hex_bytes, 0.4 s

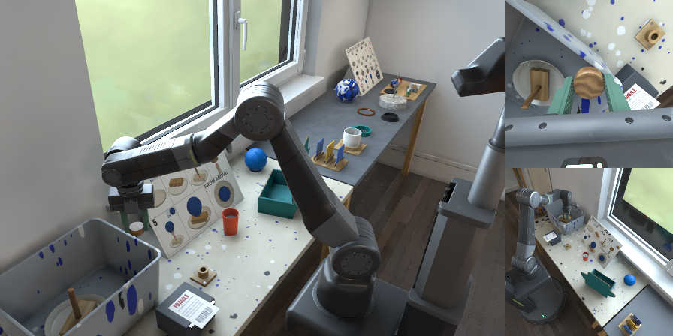R -297 739 885, 0 100 1, 98 0 17, 39. Base. Camera 976, 1 52 85, 100 -2 0

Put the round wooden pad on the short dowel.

5173647AC800800800BC4800800800
